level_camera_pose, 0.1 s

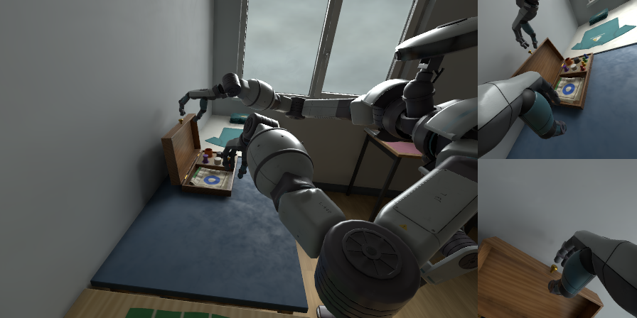R -220 309 1072, -40 92 2, -91 -40 8, 46, tips 21 25 153, 30 91 154, 6 92 154. L 19 421 761, -5 100 7, 58 9 -81, 47, tips 21 -25 153, 30 -91 154, 6 -92 155. Base. Camera 1401, 3 44 90, 100 -7 0
R445577518460592502409460508046t500500500i500500500m500500500 L505605440495600507558509419047t500500500i500500500m500500500 B500500500

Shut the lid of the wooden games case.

R441578518459591503409459508046m500499500 L504605429495600507558508419047i500501500
